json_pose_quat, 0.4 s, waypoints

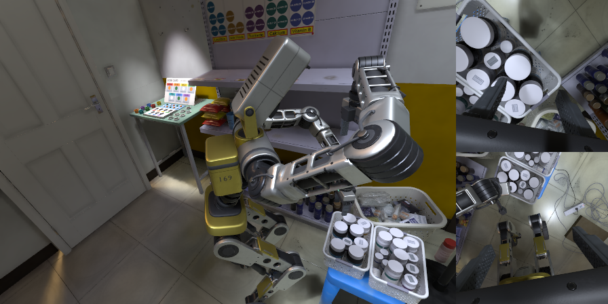R 340 -136 1072, 0 0 -100, 0 -100 0, 110. L 423 -5 628, -1 0 -100, 11 99 0, 70. Base. Camera -39 -668 1448, -1 85 -53, 98 -9 -15
{"right": {"position": [0.340, -0.136, 1.072], "rotation": [0.000, 1.000, 0.000, 0.000], "gripper": 0.110}, "left": {"position": [0.423, -0.005, 0.628], "rotation": [0.005, -0.056, -0.998, -0.001], "gripper": 0.070}, "base": [0.000, 0.000, 0.000]}

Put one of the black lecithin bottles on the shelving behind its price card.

{"right": {"position": [0.340, -0.136, 1.071]}, "left": {"position": [0.427, -0.036, 0.565], "rotation": [0.001, -0.077, -0.997, 0.001]}}
